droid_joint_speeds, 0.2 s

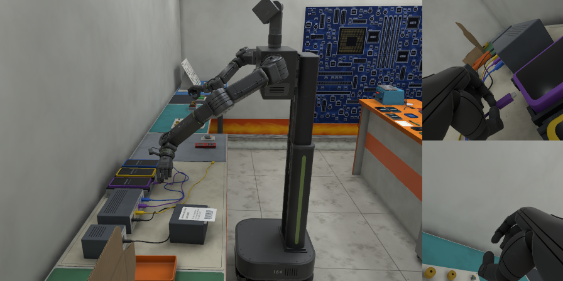R joints 88 77 -123 125 -8 -72 117, 503 -377 198, 50 -20 -84, 73 -41 54, 7, tips 15 25 91, 15 53 92, 6 37 62, -8 34 55, -18 33 50. L joints 69 37 -116 54 43 -81 136, 552 487 35, 4 37 -93, 3 -93 -37, 0, tips 14 -32 90, 16 -44 92, 6 -37 56, -8 -35 50, -18 -34 46. Torso joints 816. Base. Camera 291 1730 681, 4 -94 -34, -100 -4 -1

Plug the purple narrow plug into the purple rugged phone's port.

[-0.01, -0.01, -0.01, -0.01, -0.01, 0.00, 0.02, 0.91, 0.000, 0.000, 0.000, 0.000, 0.000, 0.000, 0.000, 0.000, 0.000, 0.000, 0.000, 0.000, 0.000, 0.000, 0.000, -0.02, -0.20, -0.13, -0.30, 0.15, 0.00, -0.09, 1.00, 0.000, -0.007, -0.007, 0.004, 0.007, -0.007, 0.000, 0.000, 0.000, 0.000, 0.000, 0.000, 0.004, 0.000, -0.005, 0.006, 0.000, 0.000, 0.00]
